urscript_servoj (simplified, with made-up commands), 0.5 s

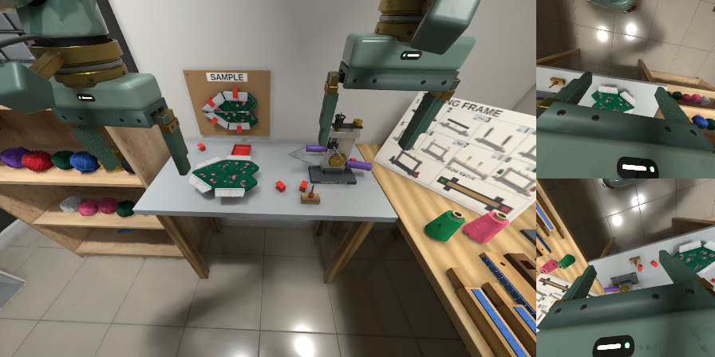R joints 141 29 -94 97 -100 124 -153, 462 -111 344, 0 0 -100, 0 100 0, 110. L joints 151 51 -107 118 164 -117 104, 412 218 309, 0 0 -100, 0 100 0, 110. Torso joints 204. Base. Head 6 43. Camera 210 8 483, 73 7 -68, 10 -100 0
right: servoj([2.4569, 0.5077, -1.6360, 1.7007, -1.7393, 2.1573, -2.6681])
right: rq_move(0)
left: servoj([2.6419, 0.8844, -1.8618, 2.0558, 2.8606, -2.0382, 1.8073])
left: rq_move(0)
set_torso([0.204])
set_base([0.000, 0.000, 0.0000])
set_head([0.0985, 0.7457])

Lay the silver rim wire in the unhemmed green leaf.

right: servoj([2.4567, 0.5073, -1.6374, 1.6980, -1.7397, 2.1576, -2.6709])
left: servoj([2.6407, 0.8826, -1.8619, 2.0543, 2.8600, -2.0377, 1.8068])
set_base([0.046, -0.006, -0.0706])
